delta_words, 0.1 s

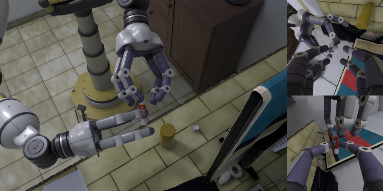R -28 757 388, 96 -8 25, 3 -90 -44, 14, tips 29 -16 233, 29 23 234, -29 102 235, -29 -104 234. L -20 697 448, 10 39 -91, 89 37 26, 54, tips 29 41 234, 29 -38 234, -29 -32 234, -29 33 234. Camera 1003, -3 84 55, 100 4 0

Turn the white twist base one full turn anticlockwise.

R right 0 close 14t500531484i500455477m500500500 L right 0 open 6t500501501i500495501m500491501r500510501
